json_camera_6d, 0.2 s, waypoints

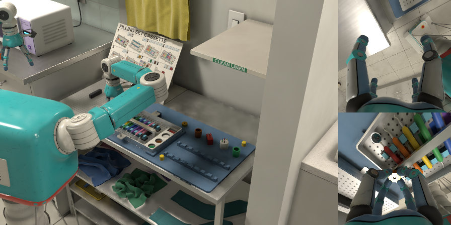R -236 -18 1825, 0 84 54, -60 44 -67, 18, tips 0 -16 123, 16 0 123, 0 16 123, -16 0 123. L -649 -221 1767, 0 84 55, 94 19 -29, 126, tips 0 73 123, 73 0 123, 0 -73 123, -73 0 123. Base. Camera 1789, 0 -84 -55
{"right": {"position": [-0.236, -0.018, 1.825], "rotation": [0.800, 0.323, -0.505, -0.600, 0.436, -0.671], "gripper": 0.018, "thumb": [0.000, -0.016, 0.123], "index": [0.016, 0.000, 0.123], "middle": [0.000, 0.016, 0.123], "ring": [-0.016, 0.000, 0.123]}, "left": {"position": [-0.649, -0.221, 1.767], "rotation": [0.350, -0.512, 0.784, 0.937, 0.191, -0.293], "gripper": 0.126, "thumb": [0.000, 0.073, 0.123], "index": [0.073, 0.000, 0.123], "middle": [0.000, -0.073, 0.123], "ring": [-0.073, 0.000, 0.123]}, "base": [0.000, 0.000, 0.000]}

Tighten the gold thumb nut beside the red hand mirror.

{"right": {"position": [-0.237, -0.019, 1.824], "rotation": [-0.028, 0.544, -0.839, -1.000, -0.016, 0.023], "gripper": 0.003, "thumb": [0.000, 0.007, 0.108], "index": [-0.016, 0.000, 0.099], "middle": [0.000, -0.017, 0.098], "ring": [0.017, 0.000, 0.099]}, "left": {"position": [-0.649, -0.222, 1.767], "rotation": [0.351, -0.511, 0.785, 0.936, 0.191, -0.295], "gripper": 0.126, "thumb": [0.000, 0.073, 0.123], "index": [0.073, 0.000, 0.123], "middle": [0.000, -0.073, 0.123], "ring": [-0.073, 0.000, 0.123]}, "base": [-0.001, 0.000, -0.001]}
